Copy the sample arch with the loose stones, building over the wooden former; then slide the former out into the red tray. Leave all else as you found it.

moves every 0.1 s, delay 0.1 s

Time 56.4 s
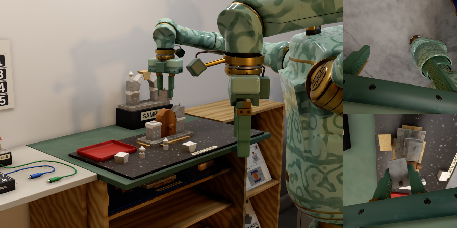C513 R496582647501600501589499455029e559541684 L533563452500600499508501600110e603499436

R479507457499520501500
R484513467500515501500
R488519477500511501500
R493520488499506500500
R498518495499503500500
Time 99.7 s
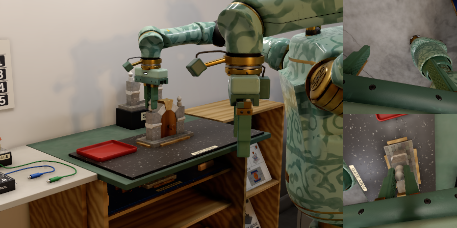C513 R486587628501600500428501569017e545528669 L533563452500600499508501600110e603499437

R501504500
hold
hold
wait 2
R500500500500501499524
hold
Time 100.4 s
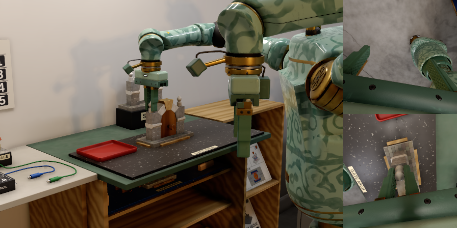C513 R486589628501600500428500569017e545528669 L533563452500600499508501600110e603499437

R500500500501500500500
hold
hold
hold
R501486500499503500500
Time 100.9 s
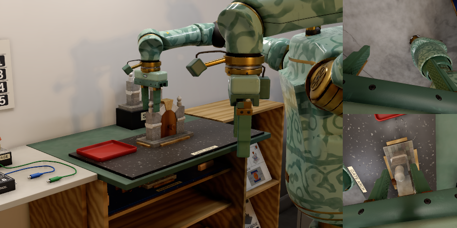C513 R486589628501600501428500569041e545528669 L533563452500600499508501600110e603499437

R503473500499507501500
R508468500497516504500
R512472500496525506500
R514479502495531507500
R514486502496532508500
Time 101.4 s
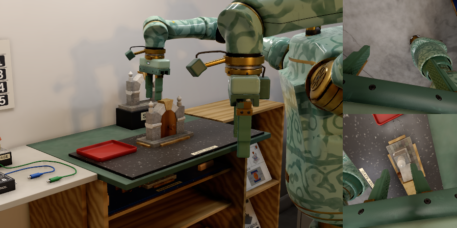C513 R488578628496600498445500583041e549525672 L533563452500600499508501600110e603499437

R514492502497533509500
R514495502498533509500
R514498503499533509500
R514500504500533509500
R515502504501533509500
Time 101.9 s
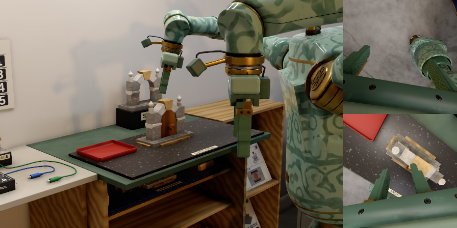C513 R495574629480598500495499600041e558526680 L533563452500600499508501600110e603499437

R515504504502533509500
R515509505503533508500
R515515505504531507500e495497496
R513525503504525506500
R510534502503518504500
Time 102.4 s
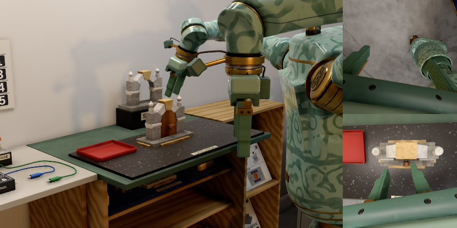C513 R503578632470593521556500583041e559527681 L533563452500600499508501600110e603499436

R506538502502510502500
R502534501
R501527500
R500520500
R500512500
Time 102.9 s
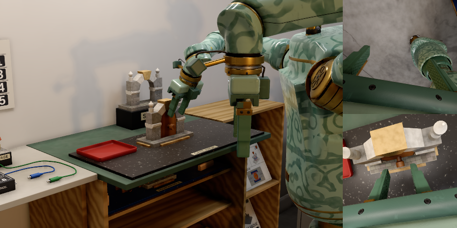C513 R506595633470591530570500572041e555533680 L533563452500600499508501600110e602499436

hold
hold
hold
R499506502
R496513503500500499500
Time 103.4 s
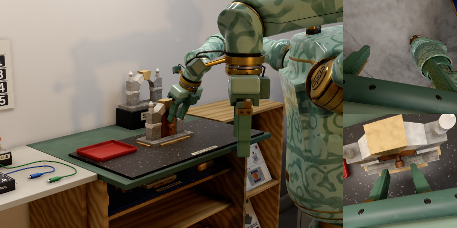C513 R506598633470591530570500572041e555535680 L533563452500600499508501600110e603499436

R496515504
R496513504
R497511504
R498510503
R498507502
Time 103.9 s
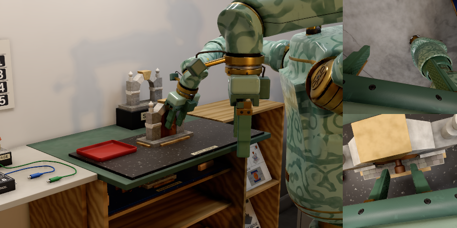C513 R504604634471591530570499572041e554539680 L533563452500600499508501600110e603499436

R498505502
hold
hold
hold
R500500500500499500472
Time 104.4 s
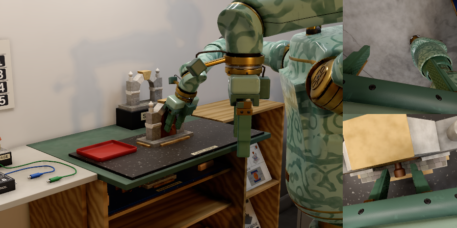C513 R503607635471591530570499572041e554540680 L533563452500600499508501600110e603499436

hold
R501500500500500500500
hold
hold
R500499500500500500492
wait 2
R501499499
R503499498
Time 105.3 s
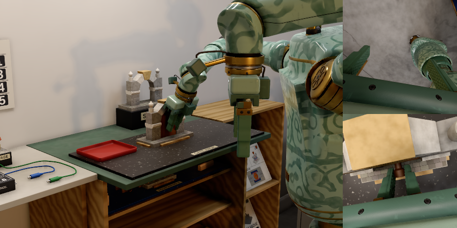C513 R503607635471591529569499572019e554540680 L533563452500600499508501600110e602499436

R504500497
R504500497
R504499496
R505499495
R505500495
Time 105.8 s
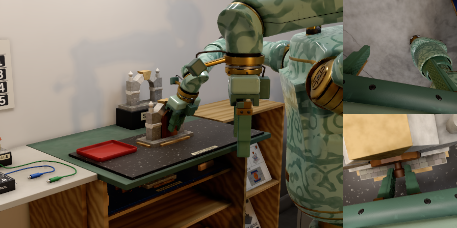C513 R505607634471591529569499572019e554540680 L533563452500600499508501600110e602499436

R506500495
R507500494
R507500494
R507500494
R507500494
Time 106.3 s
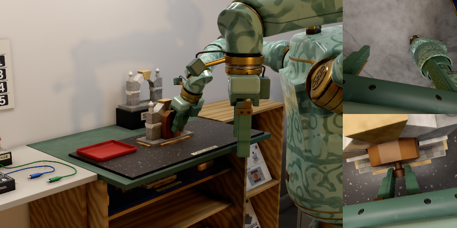C513 R507607631471591530569499572019e552540679 L533563452500600499508501600110e602499436

R507500493
R508499493
R510496490
R511492487
R508485481e488488488
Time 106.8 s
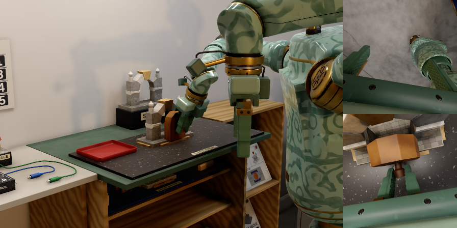C513 R512607627471591529569499572019e551540677 L533563452500600499508501600110e602499436

R501482476e483486482
R487486470e476490473
R475494467
R467498467
R464499469499500500500
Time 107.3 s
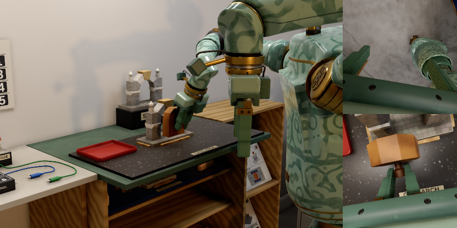C513 R508601614471591530569498572019e541535666 L533563452500600499508501600110e603499437

R461499474
R458499479
R455499486
R454500491
R454500495
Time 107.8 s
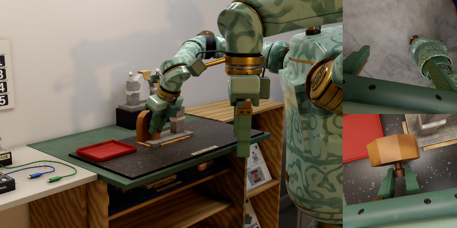C513 R487600601472591530570498572019e531537650 L533563452500600499508501600110e603499437

R455499497
R458499499
R463500499
R468500500
R473501500
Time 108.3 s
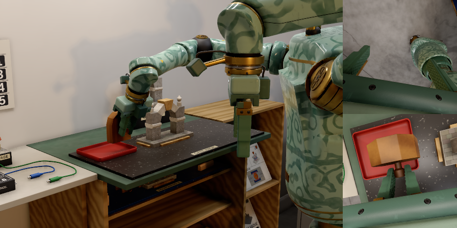C513 R467601599472592529570498572019e526540638 L533563452500600499508501600110e603499437

R481506500
R488509500
R495507501
R499502501
hold
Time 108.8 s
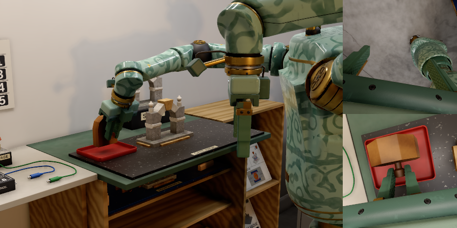C513 R456604599471591529569499572019e524543631 L533563452500600499508501600110e603499437

R500499501500500501500
hold
hold
hold
R501501500
R501504500
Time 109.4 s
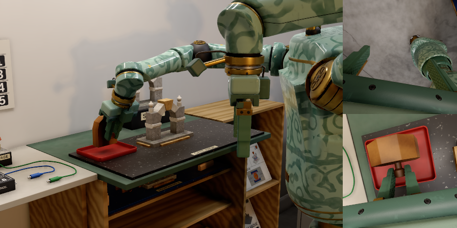C513 R456604599470591529569499572019e525543632 L533563452500600499508501600110e603499436

R500505500
R500505500
R501505499
R501505500
R500505500
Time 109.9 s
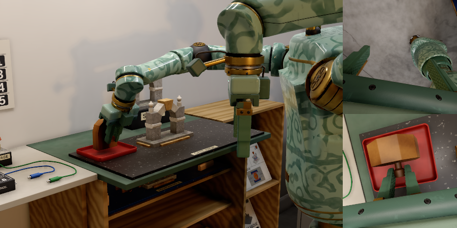C513 R456607599471591529569499572019e524545632 L533563452500600499508501600110e603499436

R500505500
R501504500
R501503500
R501502501
R500500500501500500500
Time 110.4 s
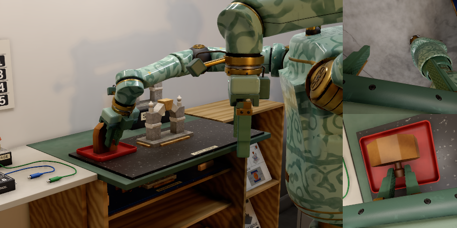C513 R456609599471591529569499572019e524546632 L533563452500600499508501600110e603499436

R500500500
hold
R501500501500500500531
hold
hold
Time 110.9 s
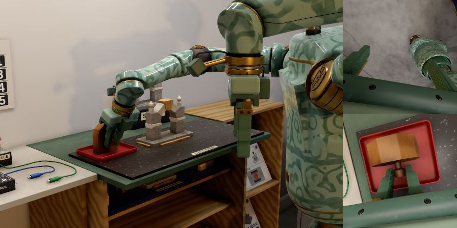C513 R456610599470591530569499572023e524547631 L533563452500600499508501600110e603499436

R500499500
hold
hold
R504488496
R509477492
R513469488
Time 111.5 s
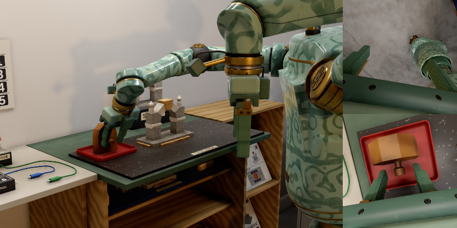C513 R457607598470591530569499572050e524546631 L533563452500600499508501600110e603499437

R515469486
R515473485
R515479486
R513484489
R510487491
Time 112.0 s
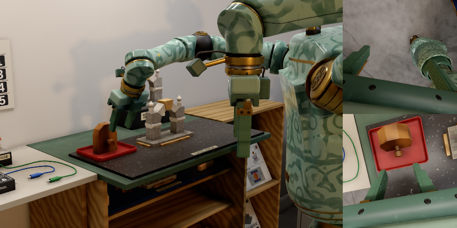C513 R464593591470591530569499572050e525536631 L533563452500600499508501600110e603499436

R506493495
hold
hold
hold
hold
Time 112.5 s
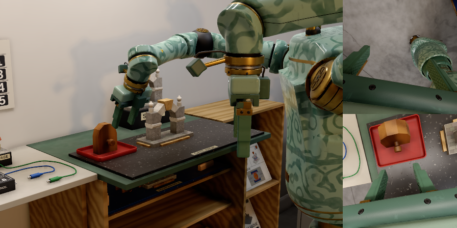C513 R466591589471591530569499572050e525533630 L533563452500600499508501600110e603499437

hold
hold
hold
hold
hold
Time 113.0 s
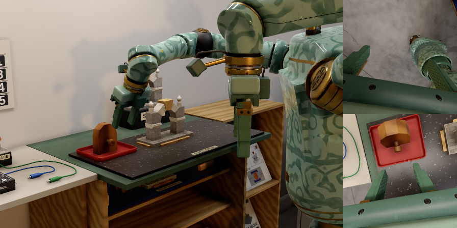C513 R466591589471591530569499572050e525533630 L533563452500600499508501600110e603499436

done
